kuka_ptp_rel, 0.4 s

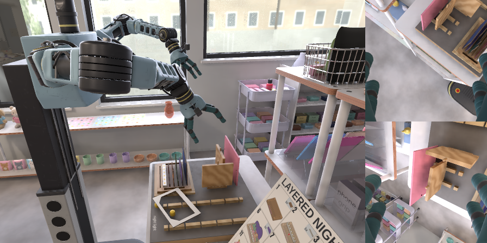R joints 101 55 -113 124 -124 61 71, 504 -160 294, 53 9 -84, -83 -14 -54, 99, tips 19 -57 131, 19 58 132, -19 58 132, -19 -58 132. L joints -38 115 41 122 -71 46 -97, 478 186 397, 36 -42 -83, -78 -62 -3, 112, tips 19 66 131, 19 -66 131, -19 -66 131, -19 66 131. Torso joints 928. Base. Camera 352 -891 637, 8 92 -39, 99 -10 -2

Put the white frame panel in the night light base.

R: PTP_REL {A1 -3.32, A2 0.82, A3 -3.14, A4 -4.07, A5 9.94, A6 -0.63, A7 -15.02}
R: GRIP(66.3)
R: SET_thumb({thumb_x 0.0, thumb_y 15.8, thumb_z -9.7})
R: SET_index({index_x 0.0, index_y -11.8, index_z -4.5})
R: SET_middle({middle_x 0.0, middle_y -13.6, middle_z -7.5})
R: SET_ring({ring_x 0.0, ring_y 13.0, ring_z -4.5})
L: PTP_REL {A1 -0.06, A2 0.03, A3 0.01, A4 -0.08, A5 0.05, A6 -0.02, A7 -0.08}
